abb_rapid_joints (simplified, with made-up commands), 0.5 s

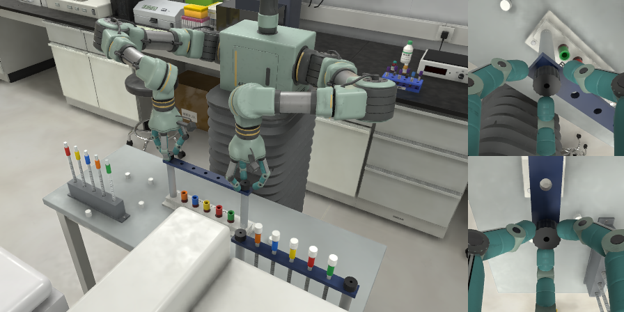R joints 108 25 -103 105 -106 98 -103, 466 -83 189, 0 0 -100, 86 -50 0, 21, tips 0 -19 146, 18 10 146, -15 8 146. L joints 106 39 -101 109 -111 103 16, 468 176 188, 0 0 -100, 94 -35 0, 38, tips 0 27 147, 23 -14 147, -23 -13 147. Torso joints 337. Base. Camera 1181 557 831, -71 -42 -57, -51 86 1
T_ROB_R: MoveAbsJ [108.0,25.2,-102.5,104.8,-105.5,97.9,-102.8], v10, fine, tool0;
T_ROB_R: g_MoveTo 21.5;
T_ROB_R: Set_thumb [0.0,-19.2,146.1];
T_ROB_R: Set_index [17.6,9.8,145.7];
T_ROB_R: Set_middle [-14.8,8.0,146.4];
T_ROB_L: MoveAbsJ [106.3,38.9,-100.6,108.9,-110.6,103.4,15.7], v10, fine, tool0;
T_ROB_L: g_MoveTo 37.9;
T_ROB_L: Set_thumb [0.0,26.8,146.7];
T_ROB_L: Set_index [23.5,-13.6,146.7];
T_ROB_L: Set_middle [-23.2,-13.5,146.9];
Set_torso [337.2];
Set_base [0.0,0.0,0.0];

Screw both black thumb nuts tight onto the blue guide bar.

T_ROB_R: MoveAbsJ [107.9,25.1,-102.6,104.8,-105.6,97.8,-102.8], v10, fine, tool0;
T_ROB_R: g_MoveTo 5.5;
T_ROB_R: Set_thumb [0.0,-4.2,139.2];
T_ROB_R: Set_index [0.7,-1.6,136.7];
T_ROB_R: Set_middle [2.3,-2.0,136.4];
T_ROB_L: g_MoveTo 26.3;
T_ROB_L: Set_thumb [0.0,21.8,146.7];
T_ROB_L: Set_index [18.5,-10.6,146.7];
T_ROB_L: Set_middle [-18.2,-10.5,146.9];
Set_base [0.0,-0.1,0.0];
